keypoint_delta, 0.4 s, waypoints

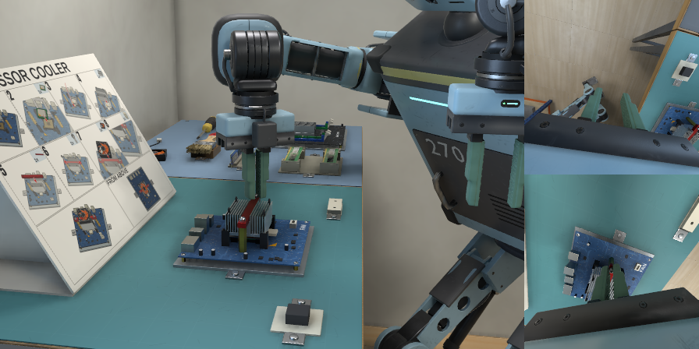R -9 274 863, 0 100 -1, 92 0 40, 8. L 261 200 619, 1 100 0, -99 0 16, 34. Base. Camera 348, 0 28 96, 100 -1 0

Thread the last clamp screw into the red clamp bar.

R500499500486500494514500506 L500500500 B500500500
